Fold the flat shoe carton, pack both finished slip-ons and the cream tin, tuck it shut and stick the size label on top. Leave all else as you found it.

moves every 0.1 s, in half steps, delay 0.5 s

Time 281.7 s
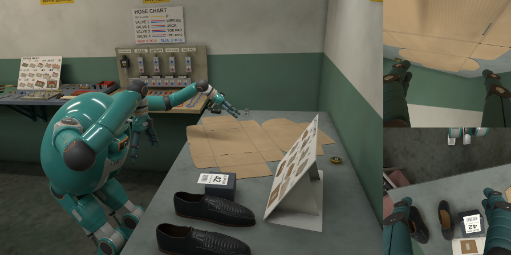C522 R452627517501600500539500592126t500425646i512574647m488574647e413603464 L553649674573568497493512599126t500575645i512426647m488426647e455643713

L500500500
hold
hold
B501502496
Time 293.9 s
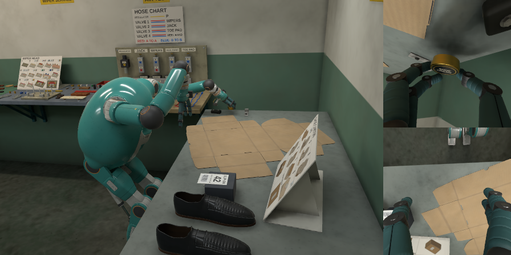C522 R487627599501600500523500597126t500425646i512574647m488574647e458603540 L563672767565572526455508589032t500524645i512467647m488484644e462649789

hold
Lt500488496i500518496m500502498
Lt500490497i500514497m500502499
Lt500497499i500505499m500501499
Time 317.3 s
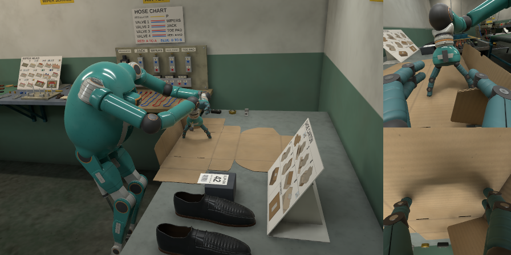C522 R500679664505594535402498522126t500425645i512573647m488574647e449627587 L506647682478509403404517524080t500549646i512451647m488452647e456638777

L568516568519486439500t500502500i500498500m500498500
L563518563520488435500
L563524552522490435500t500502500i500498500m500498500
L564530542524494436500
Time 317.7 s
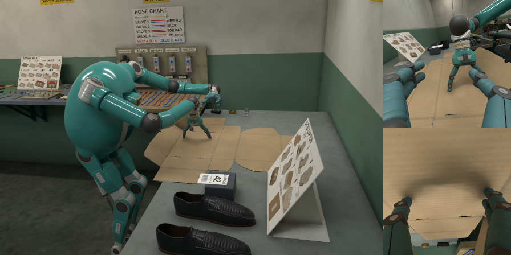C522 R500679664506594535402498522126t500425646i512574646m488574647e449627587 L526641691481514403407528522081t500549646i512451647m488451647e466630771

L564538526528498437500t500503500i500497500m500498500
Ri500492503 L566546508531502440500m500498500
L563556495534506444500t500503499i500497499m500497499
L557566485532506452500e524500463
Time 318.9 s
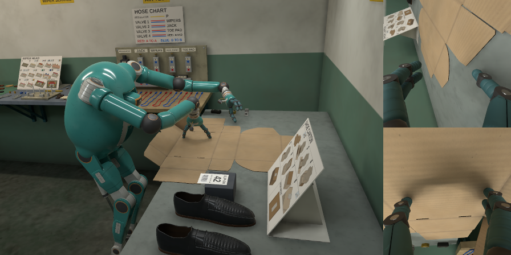C522 R500679664506594535402498522126t500425646i512573647m488574647e449627587 L563667706526553419484585551093t500555645i512446647m488445647e473628761

L500502500
L500504500
Ri500494502
hold
hold
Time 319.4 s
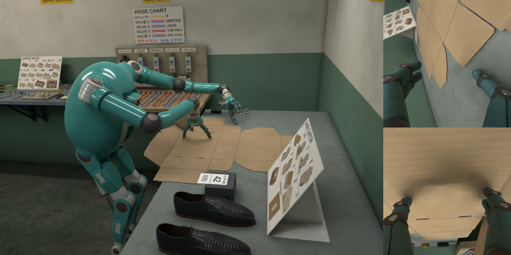C522 R500679664505594535402497522126t500425645i512573647m488574647e449627587 L563667706526553419484585551093t500555645i512446647m488445647e473628760

R483506502498502493500
R472494506494502482500 Lt500501501
R472492506494500476500i500497501
R481494504494500474500t500498500i500501500
R485500503494500474500t500497499 Lt500503500
R487504501494500474500i500505498
R492508500495500478500i500506498 Lt500503499
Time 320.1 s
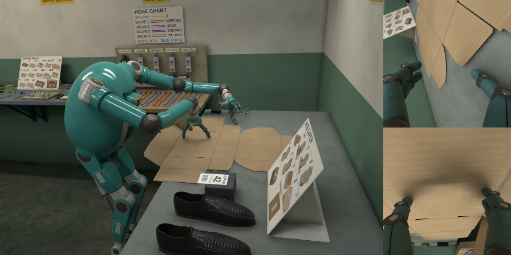C522 R498677665511594533403503523126t500427646i512569649m488574647e448627585 L563668706526553420484585551091t500554645i512446647m488445647e473628761

R494508501496502483500i500508497
Ri500509497
Ri500507497 Lt500504499
Ri500506498
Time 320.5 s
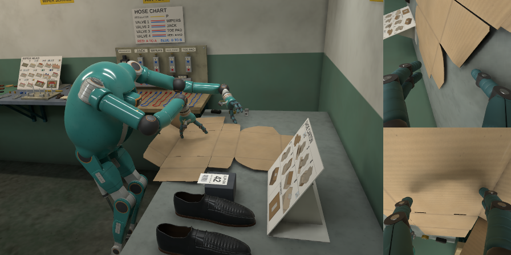C522 R495674665528592529405522522126t500425646i512567649m488574647e447628582 L563667706526553420484585551092t500554646i512446647m488445647e473628760

Ri500506498
Ri500505498
hold
hold
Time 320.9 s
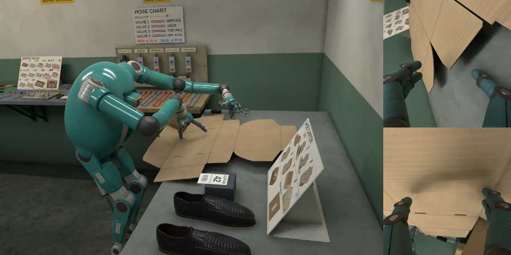C522 R495674665534590527407529522126t500425646i512572647m488574647e446628581 L563668706526553420484585551092t500554646i512446647m488445647e473628760

R498512500i500502499 Lt500504500
hold
R498512500i500501500
hold
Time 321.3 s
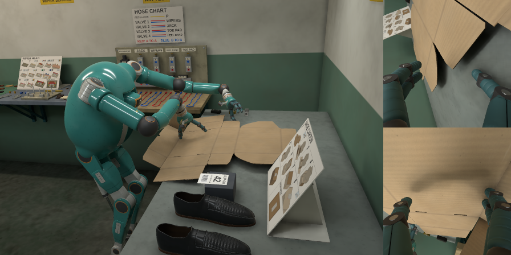C522 R495674665534590527407529522126t500425645i512576646m488574647e446628581 L563668706526553419484585551092t500555645i512446647m488445647e473628760

hold
Lt500505500
Ri500500501
R499510498 Lt500505499
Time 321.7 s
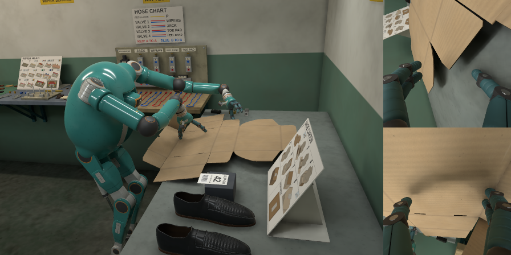C522 R495675665534590527407529522126t500425645i512576646m488574647e446628581 L563668706526553419484585551092t500555646i512446647m488445647e473628760

R499512498i500499500
hold
hold
Ri500499500
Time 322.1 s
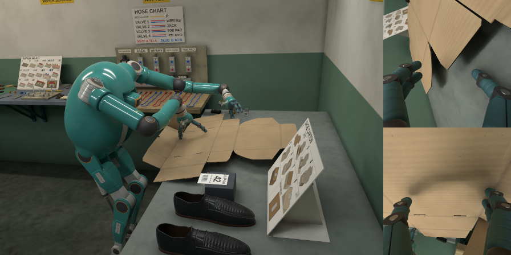C522 R495675665534590527407529522126t500425645i512576646m488574647e446628581 L563667706526553419484585551092t500555646i512446647m488445647e473628760

hold
L498502491t500505500
L496502474
Ri500498501 L494500455
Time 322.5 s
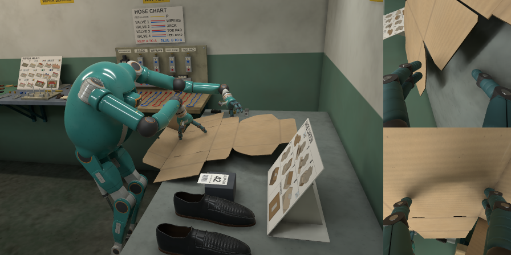C522 R495676665534590527407529522126t500425645i512575646m488574647e446629581 L563668706526553419484585551092t500555645i512446647m488445647e473628760

L493498445
R502508499500500500500 L492496449
R504508499502500509500i500498501 L494496457
R505508497503500515500 L496496472t500501499
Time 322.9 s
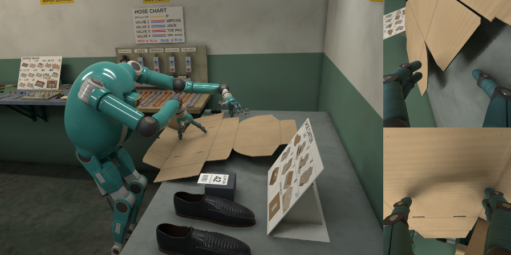C522 R495675666534590527407529522126t500425645i512575646m488574647e446629581 L562667704527553420484585551093t500556645i512446647m488445647e473629761

R507508498504500519500 L497496487
R507512496505500522500i500497501 Lt500497500
R509510496505500522500
R507512498504500519500 Lt500496501
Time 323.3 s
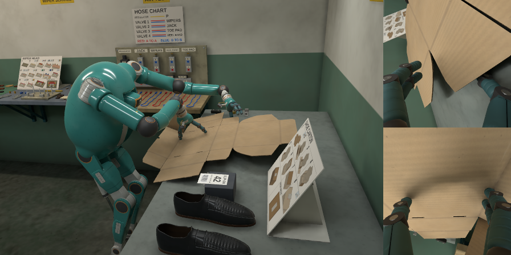C522 R495676665532591528406526522126t500425645i512575646m488574647e446629581 L561667694526554420484584551096t500558646i512446647m488445647e472630759

R506518499504500517500
R504520499503500513500 Lt500497500
hold
Ri500497502 Lt500498500
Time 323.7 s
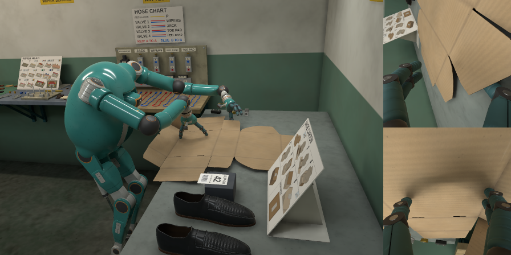C522 R496677665514594532403507523126t500425645i512574646m488574647e448628584 L560666692526553420484585551095t500558645i512446647m488445647e472631759

hold
Rt500502501i500496502
L499492494504506501500i500501500m500501500
L498474481510516502500t500492500i500506500m500506500
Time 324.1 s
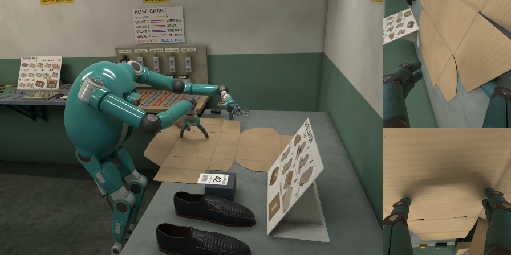C522 R497679665506594534403498523126t500424645i512575646m488574647e449628586 L560666692526553419484585551093t500555645i512446647m488445647e472631759

Ri500495502 L496458464517524504500t500486500i500510500m500511500
L490450446524528504500t500480499i500515500m500515500
Rt500502501 L485454435527528498500t500488500i500508500m500509500
L481470425529522493500t500490499i500507500m500507500e526456461
L476490420529518491500t500498500i500500501m500500501e519468464
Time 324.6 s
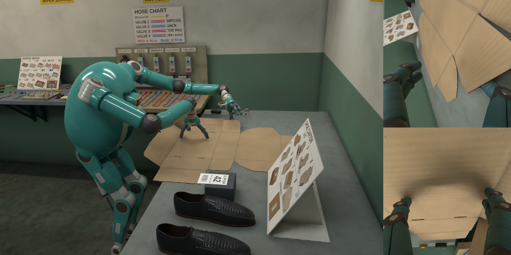C522 R497679665506594534403498523126t500424645i512575646m488574647e449628586 L560665691523555420485584553091t500554645i512446647m488446647e473630758

Ri500494502 L474508420526516488500t500501501i500498501m500498501e514484460
Rt500503501 L477528424523514489500t500500501i500506499m500506499
L480544431521514489500t500495500
L483560442519514490500t500494499
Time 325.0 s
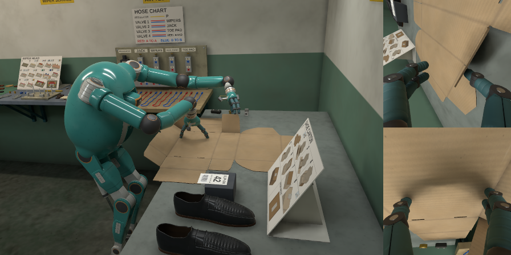C522 R497679665506594534403498523126t500424645i512575646m488574647e449628586 L556655677508571430500570571062t500539645i512459647m488459647e482617747

Ri500493502 L486568455516510492500t500492498i500506499m500506499
L491562469514506495500t500492499i500506500m500506500
L496550483509502498500t500492499i500507500m500507500
L500532490506500499500t500492499i500507499m500507499
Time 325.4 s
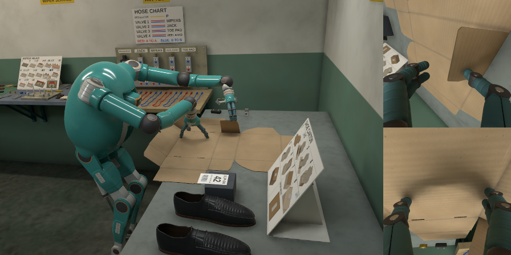C522 R497679665506594534403498523126t500424645i512575646m488574647e449628586 L551660661508582443514555582057t500537646i512463647m488463646e484615737

L499524496t500494499i500508499m500508499
Rt500504502i500492503 L497508495501500502500t500494500i500508499m500508499
L499488498504502501500t500495500i500508499m500508499
Rt500505502 L503462511511504497500t500498501i500504500m500504500
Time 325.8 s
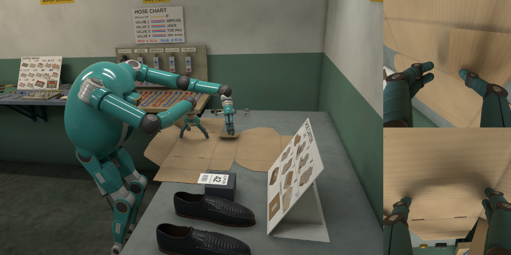C522 R497679665506594534403498523126t500424645i512575646m488574647e449628586 L549672654509587452521546586039t500526644i512470646m488470646e484618728

L508442527520504493500t500505502i500498501m500498501
Ri500492504 L510448542531504491500t500512503i500492502m500491502
Rt500505502i500491504 L515464555537502491500t500513503i500490502m500490502e512450503
L521482565537498493500t500506502i500496501m500496501e508458500
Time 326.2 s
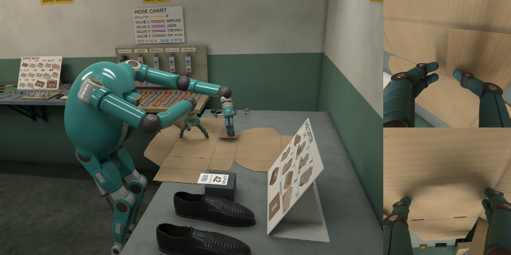C522 R497679665506594534403498523126t500424645i512575646m488574647e449628586 L548672654509589455521542588022t500518642i512479645m488479645e484618727

L523500567532496497500t500501501
L521508559525496500500t500498500i500503500m500502500
Ri500490504 L517510541518498500500t500492498i500507499m500506499
Rt500505502 L511504523511498498500t500495500i500506500m500505500
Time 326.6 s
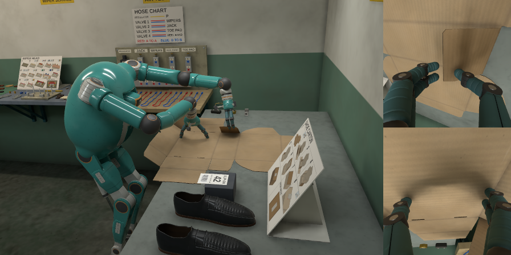C522 R497679665506594534403498523126t500424645i512575646m488574647e449628586 L551661663515596475526521594035t500526645i512474647m488474646e487608729

Lt500496500i500505500m500505500
Lt500497501i500505500m500504500
Rt500506502i500489503 L502502500t500496500i500505500m500505500
Lt500496500i500505500m500505500
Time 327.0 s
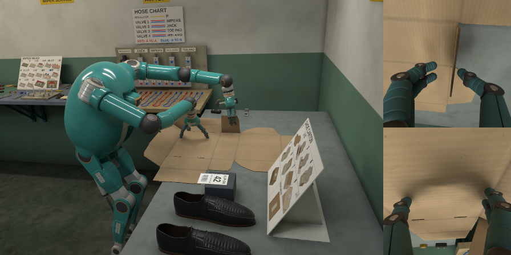C522 R497679665506594534403498523126t500424645i512575646m488574647e449628586 L555662676517598494523502597034t500526645i512475647m488474647e487604727

Lt500495500i500505500m500504500
Lt500496500i500505500m500505500
Lt500496500i500505500m500505500
Ri500488504 Lt500495500i500505500m500505500
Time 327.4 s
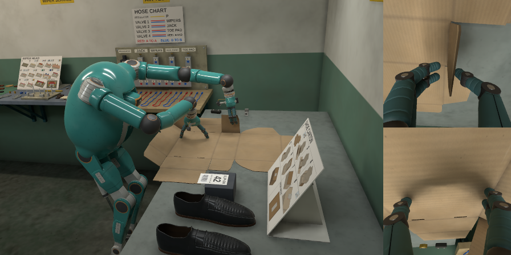C522 R497679665506594534403498523126t500424645i512575647m488574647e449628586 L556662678517598496523500597022t500520645i512482647m488480646e487604727

Li500505500m500505500
Rt500507502 Lt500495500i500505500m500505500
Lt500495500i500505500m500505500
Ri500487504 Lt500495500i500505500m500505500
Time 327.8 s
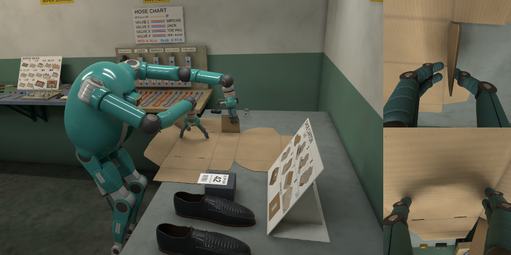C522 R497679665506594534403498523126t500424645i512575646m488574647e449628586 L556662678517598496523500597013t500516645i512487647m488485646e487604727

Rt500507503 Lt500499500i500502500m500501500
Lt500493496i500507496m500505497
Lt500486492i500512493m500510494
Rt500508503 Lt500481489i500515492m500513493
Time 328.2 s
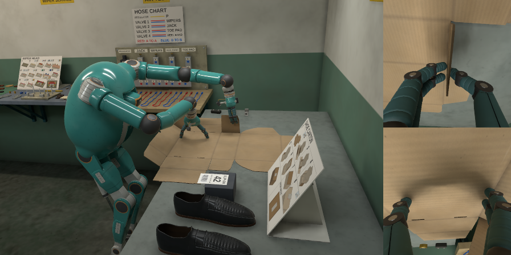C522 R497679665506594534403498523126t500424645i512575646m488574647e449628586 L556662678517598496523500597002t500510646i512492647m488491647e487604727

Lt500482490
Ri500486505 Lt500483491m500512495
Rt500508504
hold
hold
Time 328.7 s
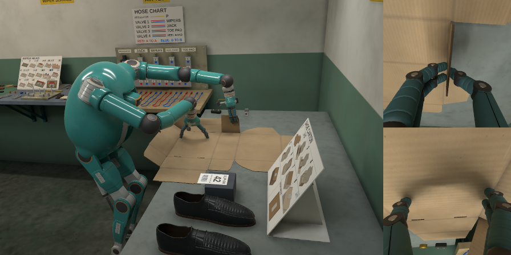C522 R497679665506594534403498523126t500424645i512575646m488574647e449628586 L556662678517598496523500597000t500509645i512494646m488493646e487604727

Rt500508503
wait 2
Rt500508502i500485505
hold
L502500500
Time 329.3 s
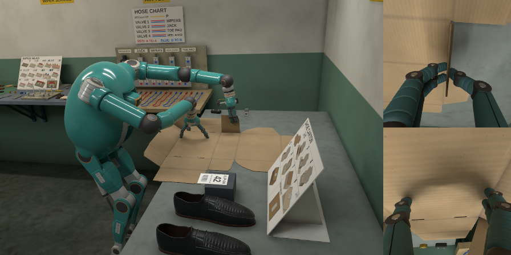C522 R497679665506594534403498523126t500425646i512575646m488574647e449628586 L556662677517598496523500597000t500508645i512494646m488494646e487604727

hold
Rt500509503
hold
Ri500484505
L500498500
L487488503
L474476506500500498500
L465474510499500498500
R496516499i500484504 L460474511499502498500
L458478510500502498500
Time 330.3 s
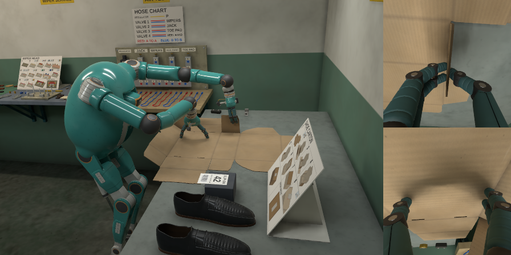C522 R497679665506594534403498523126t500425645i512575646m488574647e449628586 L555662678517598496523500597000t500508645i512494646m488494646e487604728

L457480508500500498500
Rt500506502i500488503 L455486508499500498500
Rt500505502i500489503 L454490509e492492541
Rt500504502 L452494511500500500500
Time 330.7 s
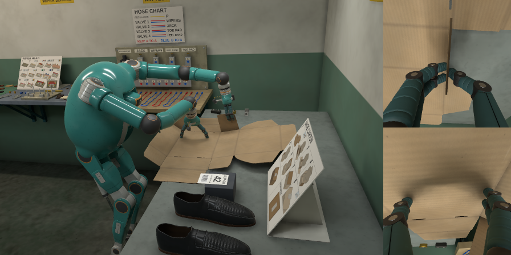C522 R497678665506594534403498523126t500426646i512573647m488574647e449627586 L550657679520598495523500597000t500508645i512494646m488494646e487603735

Ri500490504 L450496510500500500500
Rt500503502 L450502510500500500500
Rt500502501i500491503 L452508511500500500500i500516492m500510495
L453512509498500500500
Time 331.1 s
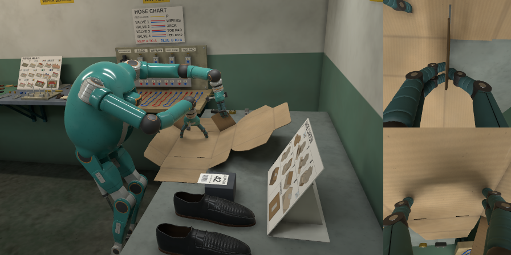C522 R497678665506594534403498522126t500428646i512571647m488574647e449628586 L540654681524597495523500597000t500508645i512494647m488494645e485602748

Rt500501500i500492503 L454518509498500500500
Rt500501500i500493503 L456522510500500500500
Rt500500499i500494502 L456526510500500500500
L459530508500500498500
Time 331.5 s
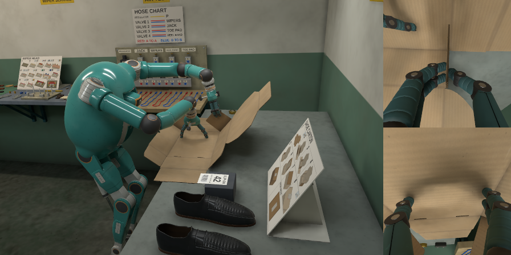C522 R497678665506594534403498522126t500428647i512571648m488574647e449628586 L531653683526596494523500597000t500508645i512494647m488494645e484602754

Rt500499500i500495502 L461532507
Rt500499500i500495502 L472530506
Rt500498500i500496501 L483524504500500502500
Ri500497501
